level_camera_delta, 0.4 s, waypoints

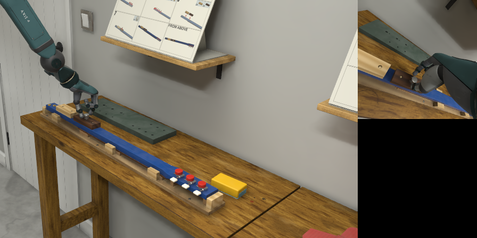R -297 585 1384, -2 100 2, 85 1 53, 11, tips 9 29 125, 21 65 126, 7 45 69. Base. Camera 1547, 2 39 92, 100 -5 0

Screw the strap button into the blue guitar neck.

R500500500500500500489t500516498i502485497m500500500 B500500500
